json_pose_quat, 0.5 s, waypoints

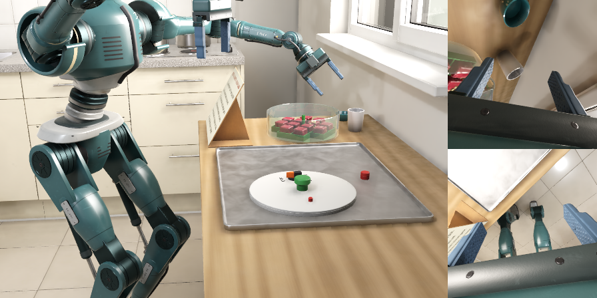R 471 -94 328, 0 0 -100, 0 -100 0, 110. L 574 543 134, 71 -7 -70, 65 43 62, 78. Base. Camera 1095 -1203 492, -45 83 -31, 88 47 -2
{"right": {"position": [0.471, -0.094, 0.328], "rotation": [0.000, -1.000, 0.000, 0.000], "gripper": 0.110}, "left": {"position": [0.574, 0.543, 0.134], "rotation": [0.345, 0.500, 0.773, 0.180], "gripper": 0.078}, "base": [0.000, 0.000, 0.000]}

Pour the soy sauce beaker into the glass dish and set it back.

{"right": {"position": [0.471, -0.095, 0.327]}, "left": {"position": [0.601, 0.508, 0.136], "rotation": [0.205, 0.709, 0.623, 0.259]}}
